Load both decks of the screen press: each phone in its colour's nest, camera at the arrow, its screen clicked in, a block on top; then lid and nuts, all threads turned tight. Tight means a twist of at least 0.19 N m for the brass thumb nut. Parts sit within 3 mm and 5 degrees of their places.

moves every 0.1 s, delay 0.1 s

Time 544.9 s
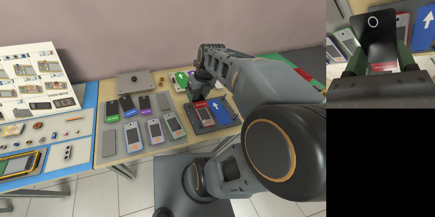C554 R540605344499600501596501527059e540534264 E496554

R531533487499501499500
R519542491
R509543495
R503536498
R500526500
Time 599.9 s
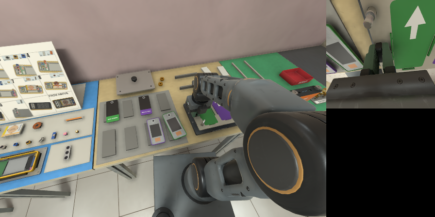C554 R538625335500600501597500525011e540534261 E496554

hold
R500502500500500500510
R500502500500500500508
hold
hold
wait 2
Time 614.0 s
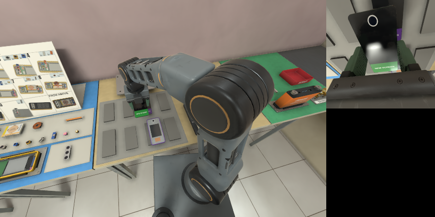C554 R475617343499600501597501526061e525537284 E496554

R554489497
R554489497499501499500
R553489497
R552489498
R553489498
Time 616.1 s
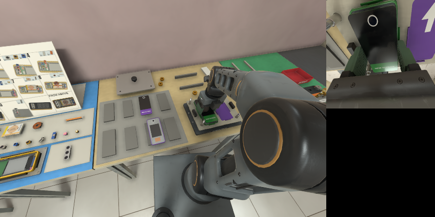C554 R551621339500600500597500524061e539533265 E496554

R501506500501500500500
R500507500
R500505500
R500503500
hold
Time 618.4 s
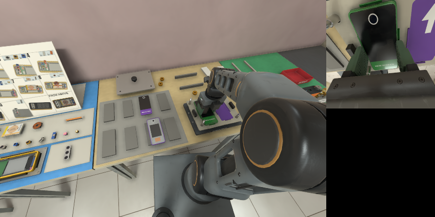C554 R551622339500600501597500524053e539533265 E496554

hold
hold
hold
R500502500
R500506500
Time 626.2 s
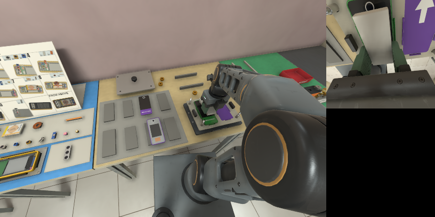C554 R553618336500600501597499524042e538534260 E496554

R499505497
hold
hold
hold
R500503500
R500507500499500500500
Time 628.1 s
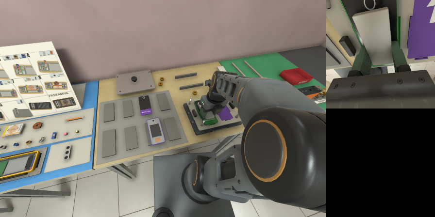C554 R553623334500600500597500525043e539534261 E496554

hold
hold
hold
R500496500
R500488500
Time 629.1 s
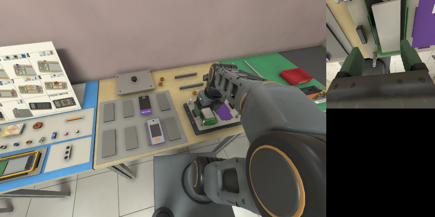C554 R545614332500600500597499524074e539535253 E496554

R447506485
R447510484
R446513484500500501500
R446514485
R447515485
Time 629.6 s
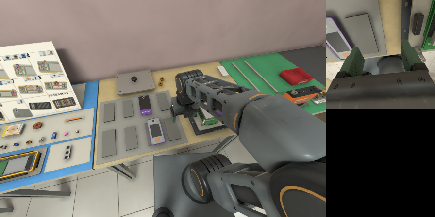C554 R518616324500600500597499525074e546535251 E496554

R451515486500500501500
R455515487
R464514490
R475512493
R486508497
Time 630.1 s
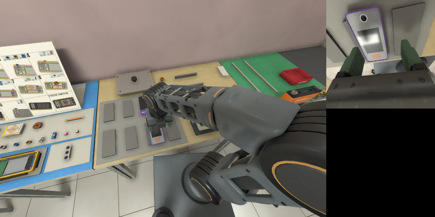C554 R494624317500600500597500525074e544534262 E496554

R495504499
hold
hold
hold
R500504500
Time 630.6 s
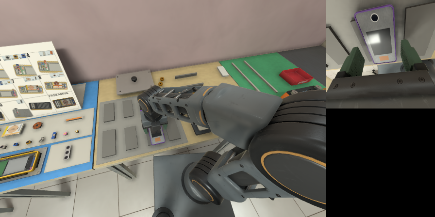C554 R491626316499600500597501525074e542534264 E496554

R500507500
R500511500
R500512500
R500511499
R500508499
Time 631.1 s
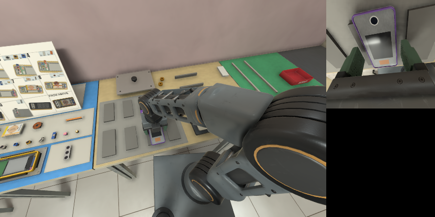C554 R491630317499600500597501525074e540533266 E496554

R500505500
hold
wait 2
R500499500500500500482
hold
R500500500
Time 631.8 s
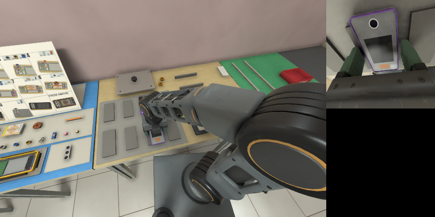C554 R491632316499600500597501525074e539533267 E496554

hold
hold
hold
hold
hold
R500496500
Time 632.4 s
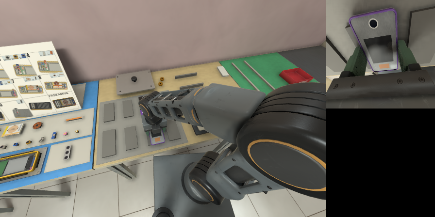C554 R491632316499600500597501525062e539533267 E496554

R501489500
R504478502
R510469504
R520464507
R531465511
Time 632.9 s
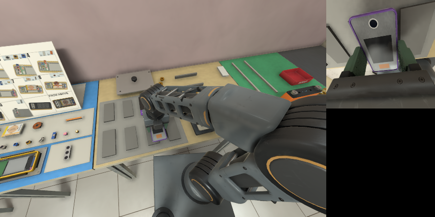C554 R494622317499600500597501525062e544534263 E496554

R541471514
R547479516
R550487517
R552492518
R552495518
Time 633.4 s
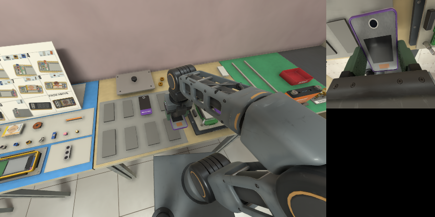C554 R516610325499600500597501525062e547535251 E496554

R552496517
R553497518
R552498518
R553499518
R553500518
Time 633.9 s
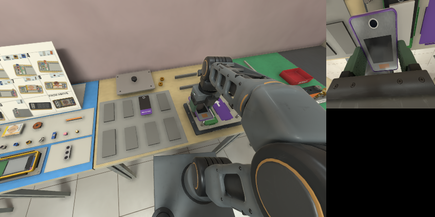C554 R543608334499600500597501525062e540535252 E496554

R552504518
R551510518
R545518515
R535526511
R523528507
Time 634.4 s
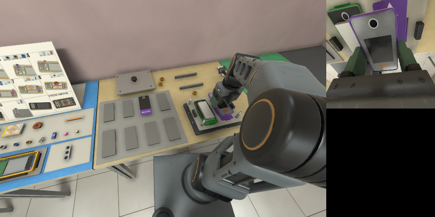C554 R568613342500600500597500525062e540533267 E496554

R511523504500500500500
R504515502
hold
R500502500
hold
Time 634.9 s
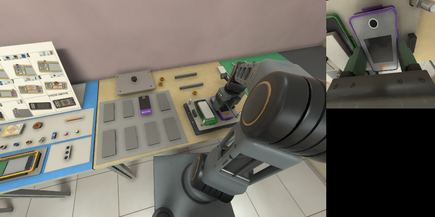C554 R572622344500600500597500524062e543534275 E496554

hold
R500503500
R500506500
R500507500
R500505500
R500504499
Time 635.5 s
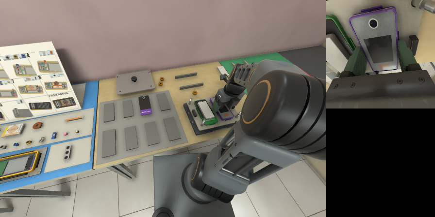C554 R572624344500600500597500524062e543534275 E496554

R500504499
hold
hold
R499501500500500501510
R499501500500500501507
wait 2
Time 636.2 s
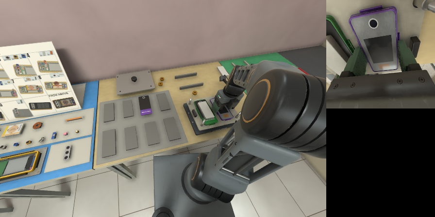C554 R572625344500600500597500525062e544534276 E496554

hold
hold
R500500501
R499494501
R497486501
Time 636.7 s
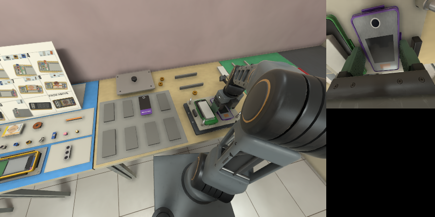C554 R572625344499600500597500525069e544534276 E496554

R489477501
R479472502
R466474504
R456481505
R449489506500501500500
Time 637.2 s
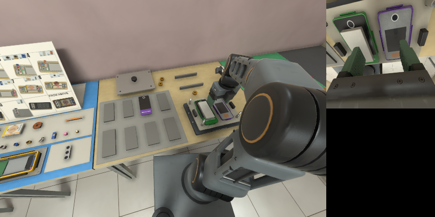C554 R561613345500600501597500525069e541534270 E496554

R447494506
R447498506
R447500506
R447501506
R447502506500501500500
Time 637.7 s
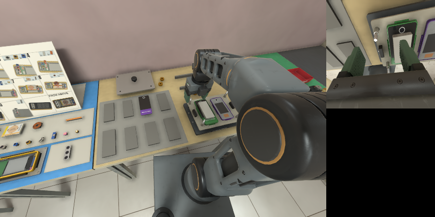C554 R534611348500600501597500524069e540533268 E496554

R446502506
R446502507
R447502507
R447503506500501501500
R446505506
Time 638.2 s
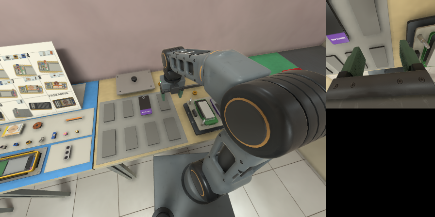C554 R507611351500600501597500523069e536534276 E496554

R447507506
R448513506
R452519506
R462526505
R473529504
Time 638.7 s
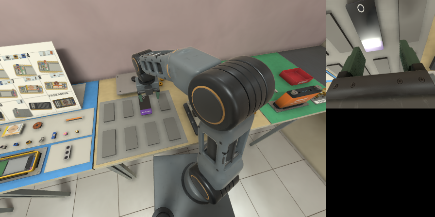C554 R481617354500600500598500522069e526537287 E496554

R486526502
R494519501
R499510500
hold
hold
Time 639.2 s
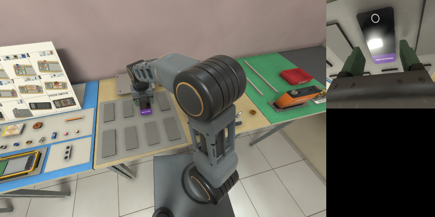C554 R475627354499600500598501522069e520541293 E496554

hold
R500506500
R500512500
R500515500
R500513500
hold
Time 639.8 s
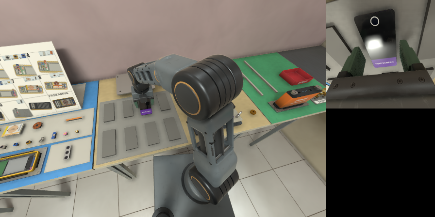C554 R475631354499600500598501522069e519541294 E496554

R500502500
hold
hold
R500500500501501500482
hold
R500500500500500500500
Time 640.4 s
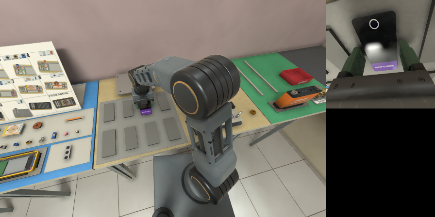C554 R475633354499600501598501521069e519542295 E496554

hold
hold
hold
R499496500
R500489500
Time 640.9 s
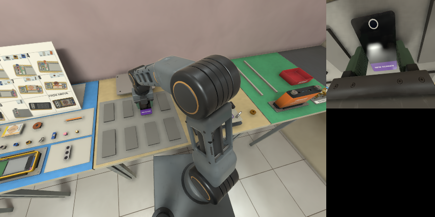C554 R475633354500600501598500522057e519542295 E496554

R504478499
R511469499
R521464498
R533465496
R543471495
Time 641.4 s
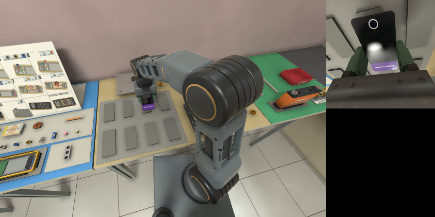C554 R481619354499600501598501522057e524538289 E496554

R549479494
R552487494
R554492494500499499500
R555495494
R555497494
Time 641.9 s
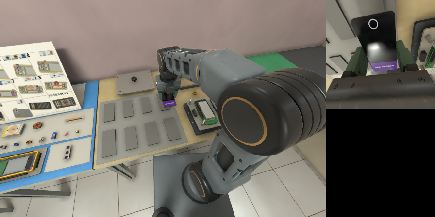C554 R507611351499600501597501522057e536534277 E496554

R556497494
R555497494499499499500
R555497494
R555497494
R555498494
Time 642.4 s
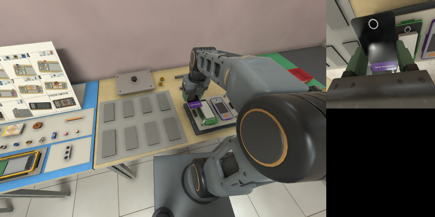C554 R536609348499600501597500523057e540533268 E496554

R556500493
R555505494
R553510494500499500500
R547518495
R537526496
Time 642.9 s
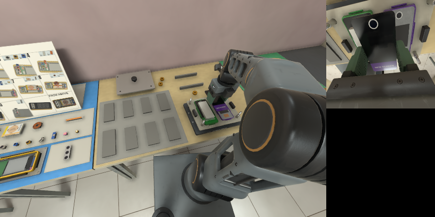C554 R563611344499600501597501524057e540533267 E496554

R523527498
R512523499
R504515499
R501507500
hold
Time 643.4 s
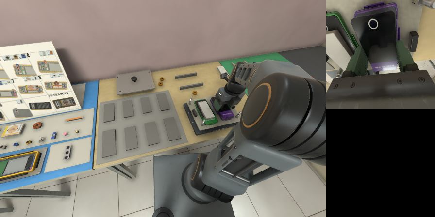C554 R572622343500600501597500524057e543534274 E496554

hold
R500500500
R500502500
R501505500
R501507501
R500507500
R500504500
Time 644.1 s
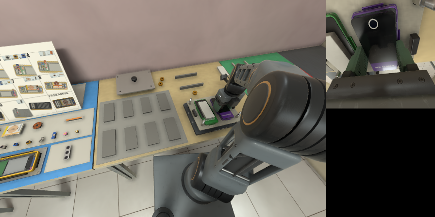C554 R572623344500600501597500524057e543534275 E496554

hold
R500502500
hold
hold
R500500500500500500500
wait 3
R500500500500500500510
R500500500500500500506
hold
hold
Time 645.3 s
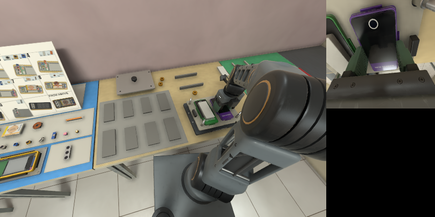C554 R572624344500600501597500524059e543534275 E496554

R500499500
R500497500
R500496500
hold
hold
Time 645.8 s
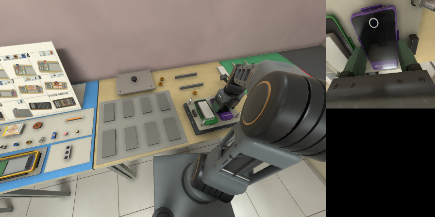C554 R572623344500600501597499524063e543534275 E496554

hold
R500500500500500500465
hold
hold
hold
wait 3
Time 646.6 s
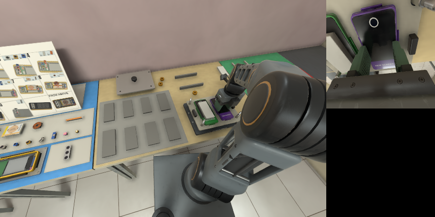C554 R572623344500600501597499524041e543534275 E496554

hold
R500501500
R499504500
R499508500
R500509500
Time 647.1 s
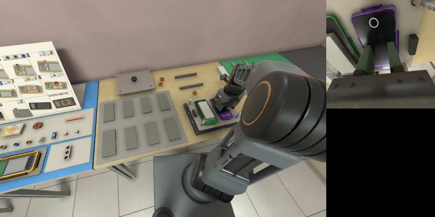C554 R572624344500600501597500524028e543534275 E496554

R500511500
hold
R499509500
R499505500
R499501500
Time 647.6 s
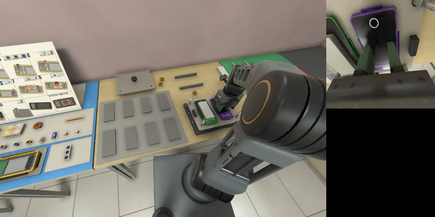C554 R572624344500600501597499524028e543534276 E496554

R499498500
R500495500
hold
hold
hold
